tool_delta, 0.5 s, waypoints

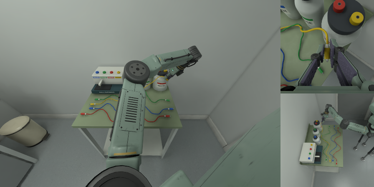R 203 383 625, -32 84 44, 81 0 59, 13. Base. Head -30 41. Camera 555, 0 66 75, 100 0 0

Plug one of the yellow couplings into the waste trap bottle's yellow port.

R534517472467551530488 B500500500
